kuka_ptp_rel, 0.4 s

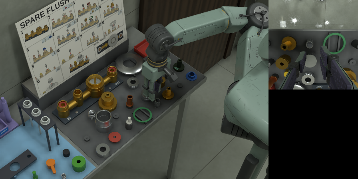R joints 62 103 -70 134 -67 95 -106, 541 46 77, 1 0 -100, -3 100 0, 31. Torso joints 570. Camera -94 815 1246, 45 -47 -76, -70 -72 4

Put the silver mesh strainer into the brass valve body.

PTP_REL {A1 1.76, A2 -1.40, A3 -1.46, A4 2.75, A5 -1.81, A6 -0.90, A7 0.36}
